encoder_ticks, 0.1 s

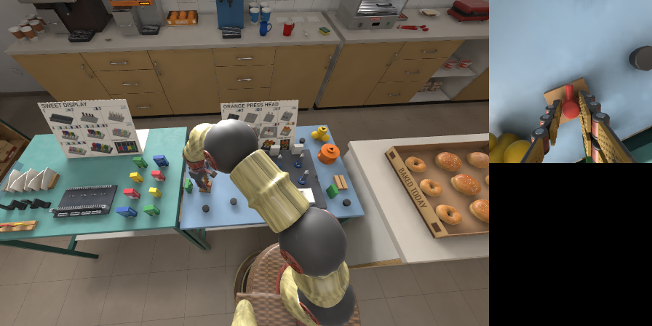R joints -45 31 35 79 0 34 -26, 470 434 40, 1 1 -100, -94 34 0, 26. Torso joints 256. Base. Camera 47 202 933, 53 3 -84, 6 -100 0
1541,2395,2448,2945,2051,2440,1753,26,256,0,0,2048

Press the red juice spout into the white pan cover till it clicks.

1542,2380,2444,2952,2051,2452,1753,16,256,0,0,2048
